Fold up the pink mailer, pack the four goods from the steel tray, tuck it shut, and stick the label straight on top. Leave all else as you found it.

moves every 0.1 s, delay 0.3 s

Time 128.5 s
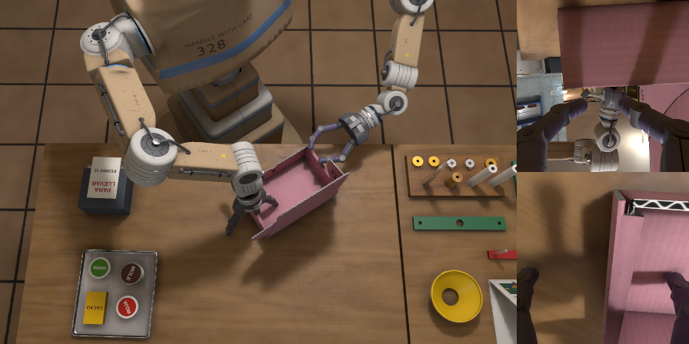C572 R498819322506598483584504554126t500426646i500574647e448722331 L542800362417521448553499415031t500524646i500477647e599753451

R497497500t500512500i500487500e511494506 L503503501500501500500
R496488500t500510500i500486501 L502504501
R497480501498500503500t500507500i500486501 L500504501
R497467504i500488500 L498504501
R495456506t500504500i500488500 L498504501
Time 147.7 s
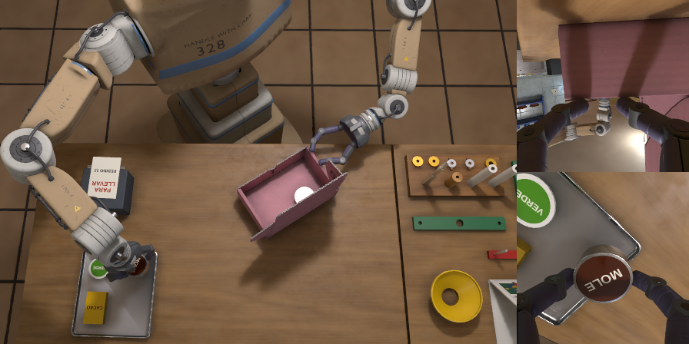C572 R428803289504600494579500561052t500466646i500534647e390720331 L543803362417520449552499415027t500522645i500478646e597755450

R559489539e540481495
R560490540501498499500
R557492538501498499500
R553496535501498500500
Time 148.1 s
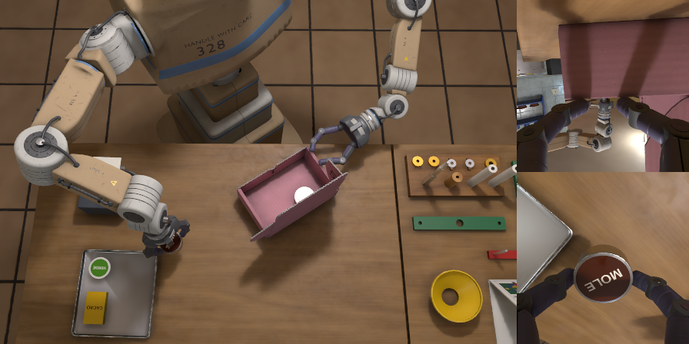C572 R451798304503600494577501564052t500466646i500534647e400713329 L543803362417520449552499415027t500522645i500478646e597756450

R552498534500498500500
R550498532500498499500e548497506
R551499533501498499500e550498510
R551499533501498499500e551501514
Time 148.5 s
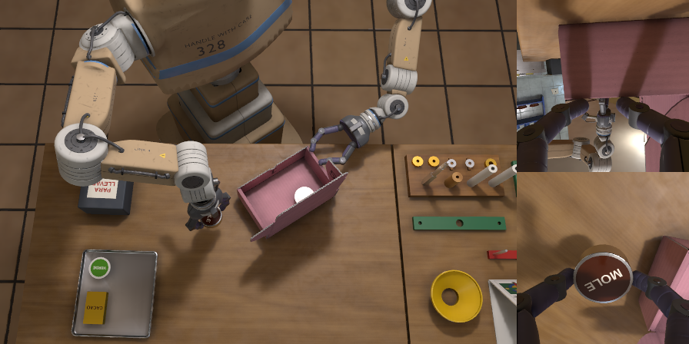C572 R475796319503600494575501566052t500466646i500534647e420709328 L543803362417520449552499415027t500522645i500478646e597756450

R550499532500497499500e550502518
R548500531e547503521
R546500528500498499500
R542501525
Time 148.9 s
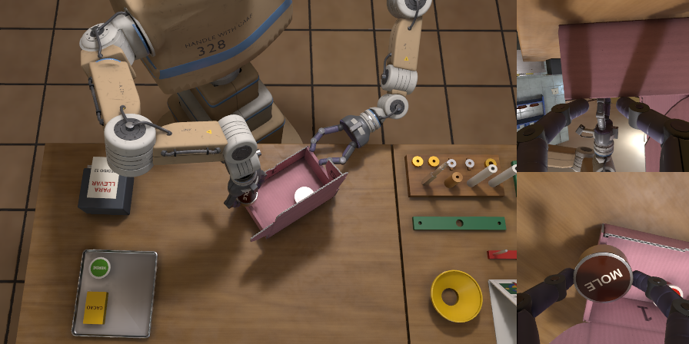C572 R498796333504600495573501568052t500466646i500534647e442708332 L543803362417520449552499415027t500522645i500478646e597755450

R538505521
R533512517
R524522510
R513529504
